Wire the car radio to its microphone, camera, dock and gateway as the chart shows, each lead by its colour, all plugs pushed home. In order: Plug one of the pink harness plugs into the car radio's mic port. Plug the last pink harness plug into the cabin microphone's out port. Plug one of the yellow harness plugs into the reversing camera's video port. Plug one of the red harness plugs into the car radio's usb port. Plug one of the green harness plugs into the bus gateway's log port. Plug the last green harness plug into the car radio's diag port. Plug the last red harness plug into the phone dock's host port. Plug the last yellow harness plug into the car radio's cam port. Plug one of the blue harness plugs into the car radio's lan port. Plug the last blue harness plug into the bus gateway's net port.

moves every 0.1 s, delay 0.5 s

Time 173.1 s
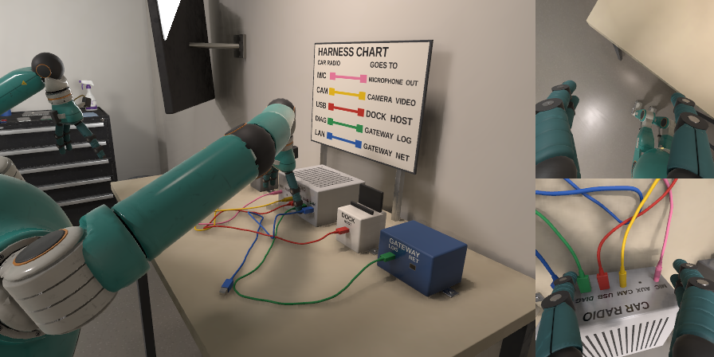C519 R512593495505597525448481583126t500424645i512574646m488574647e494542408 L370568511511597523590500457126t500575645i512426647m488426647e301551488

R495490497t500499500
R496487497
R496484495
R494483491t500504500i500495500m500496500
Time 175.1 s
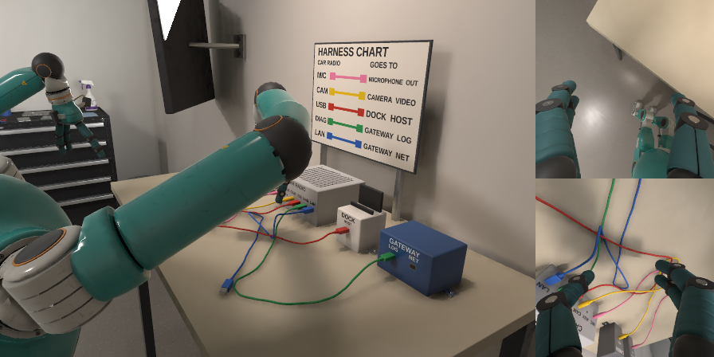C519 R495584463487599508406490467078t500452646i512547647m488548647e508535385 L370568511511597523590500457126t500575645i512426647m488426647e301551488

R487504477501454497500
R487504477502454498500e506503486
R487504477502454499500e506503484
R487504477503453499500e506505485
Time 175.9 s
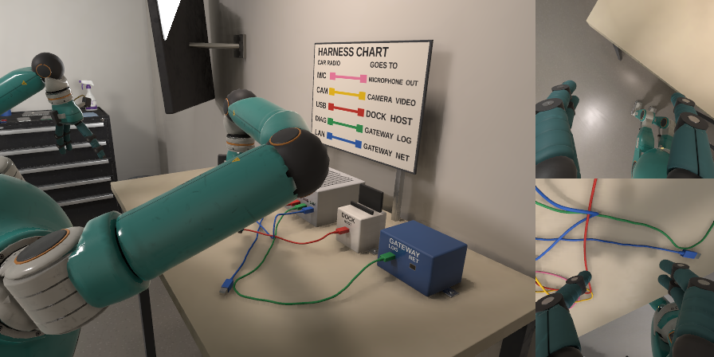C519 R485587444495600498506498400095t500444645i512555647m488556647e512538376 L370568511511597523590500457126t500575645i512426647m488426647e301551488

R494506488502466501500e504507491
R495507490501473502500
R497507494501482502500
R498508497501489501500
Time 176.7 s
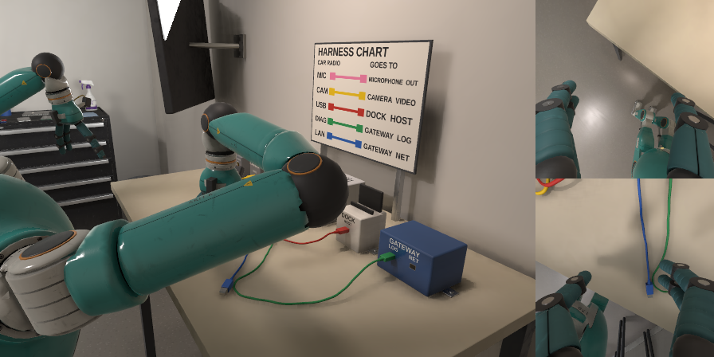C519 R478592430495600501594505467095t500444645i512555647m488556647e517544366 L370568511511597523590500457126t500575645i512426647m488426647e301551488

hold
hold
hold
R499508498
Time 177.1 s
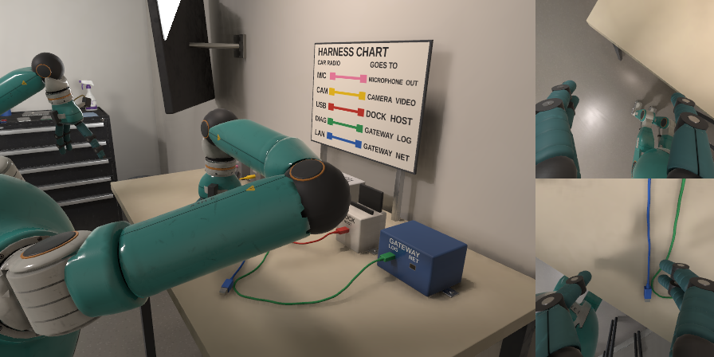C519 R478594430495600501596505473095t500444645i512555647m488556647e518546365 L370568511511597523590500457126t500575645i512426647m488426647e301551488

R497516497500499500500
R497519497
R498518498500499500500
R500514499500498500500
R499510500
R494505502
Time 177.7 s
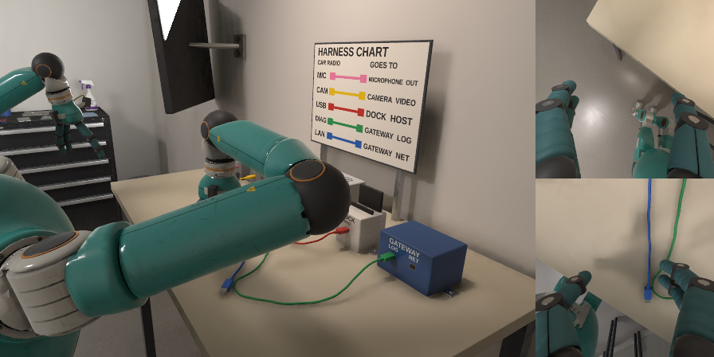C519 R478597429495600501596505474095t500444645i512555647m488556647e518547365 L370568511511597523590500457126t500575645i512426647m488426647e301551488

R489502503
R487500503
R486500504e497496511
R487500504e497495510
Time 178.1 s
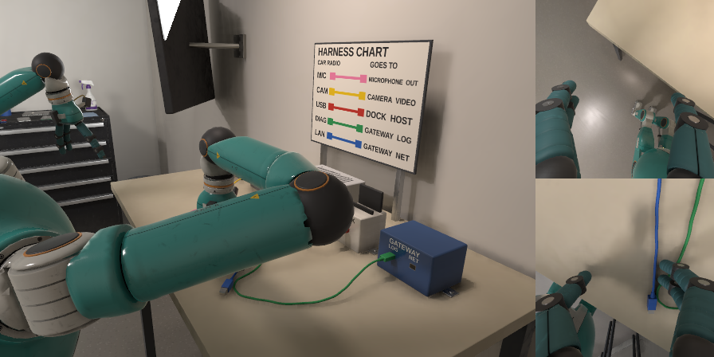C519 R477603428495600501597505476095t500444645i512555647m488556647e519550365 L370568511511597523590500457126t500575645i512426647m488426647e301551488

R490498503
R496490501
R501482497t500507500i500496500m500496500
R505483488500501500500t500515495i500488500m500488500
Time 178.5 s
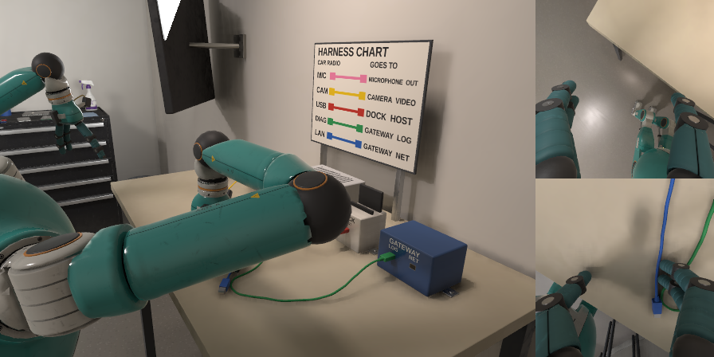C519 R473604429495600501597505476095t500444645i512556647m488556647e519550368 L370568511511597523590500457126t500575645i512426647m488426647e301551488

R508489480500502499500t500513496i500488499m500488499
R510495474500502498500t500507497i500488495m500488495
R510499472499502498500t500504497i500488488m500488488
R508502474499503498500t500507491i500488485m500488485
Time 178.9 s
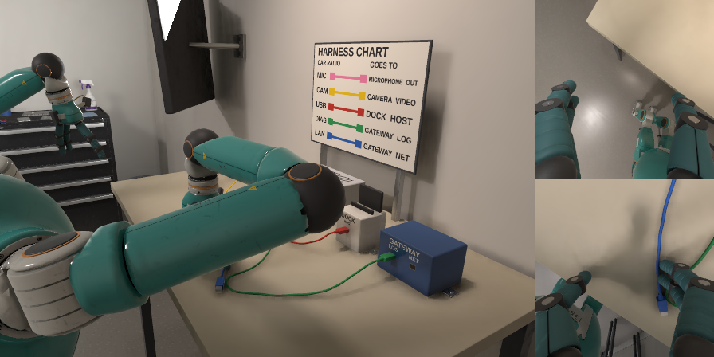C519 R469603430495600501597505476095t500444645i512556647m488556647e517548371 L370568511511597523590500457126t500575645i512426647m488426647e301551488

R507502478499503498500t500506492i500496493m500496493
R505501483499502499500t500503495i500497494m500497494
R503500488499502499500
hold
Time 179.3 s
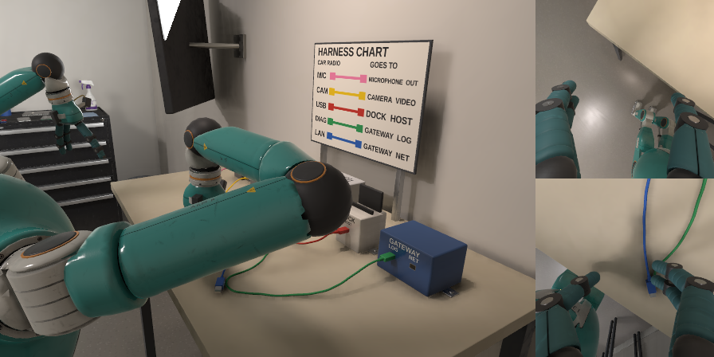C519 R472597423497600502597504474069t500457642i512543645m488543645e518546362 L370568511511597523590500457126t500575645i512426647m488426647e301551488

R501500499t500502497
Rt500503498
Rt500503500i500498499m500498499
Rt500502498i500501500m500501500
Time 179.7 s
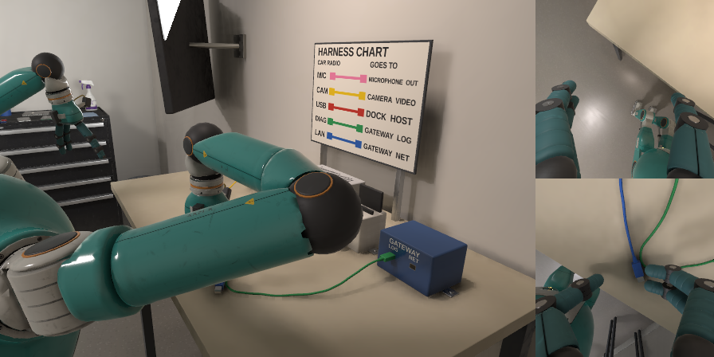C519 R476598413499600501596501470052t500464634i512533633m488533633e519546352 L370568511511597523590500457126t500575645i512426647m488426647e301551488

Ri500501500m500501500
hold
hold
R503504511500495500500t500504500i500495501m500495501e500500509
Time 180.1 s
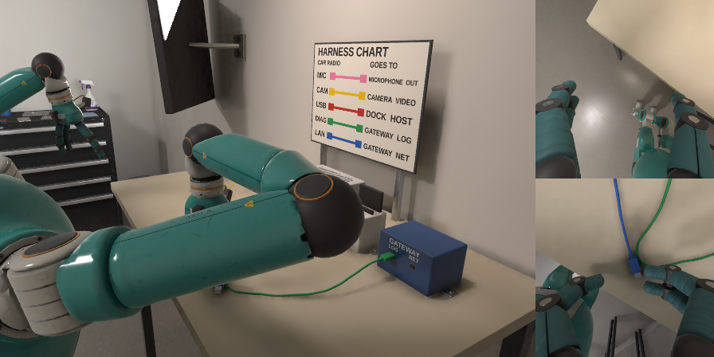C519 R476598412500600500595500469048t500466632i512531630m488531630e519546351 L370568511511597523590500457126t500575645i512426647m488426647e301551488

R506508522500491500500e501503519
R507511529500487500500i500495500m500495500e502508525
R508512530500486500500t500502499i500499499m500499499e501509526
R508514528500487500500t500506498i500497499m500497499
R507515523501489500500t500501500i500499500m500499500
R504516514501493500500t500503499i500496499m500496499
